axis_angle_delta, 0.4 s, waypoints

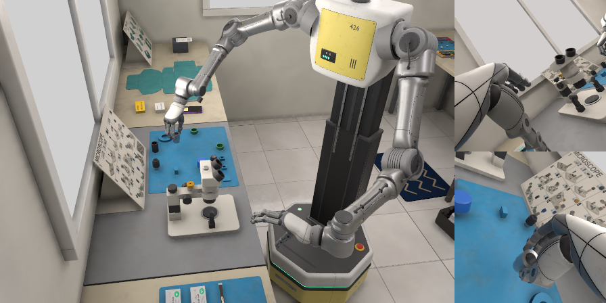R 464 -588 841, 1 -1 -100, 97 23 1, 29, tips 15 27 134, 26 72 135, 7 72 135, -11 45 64. L 672 156 928, 30 -68 -67, -27 61 -74, 104, tips 9 10 133, 25 -112 135, 6 -113 135, -11 -113 131. Base. Camera 1396 696 1891, -57 -57 -59, -71 70 1

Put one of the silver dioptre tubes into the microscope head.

right position: 1.1 8.0 6.4; rotation: -0.31 -0.87 -0.38 7.5; gripper: 1.5; thumb: 0.1 2.1 -0.6; index: -0.2 -1.1 -0.3; middle: 0.0 -1.1 -0.4; ring: 0.0 0.1 -0.3
left position: 0.0 0.0 0.0; thumb: 0.0 0.0 0.0; middle: 0.0 0.0 0.0
base: 0.0 0.0 0.0
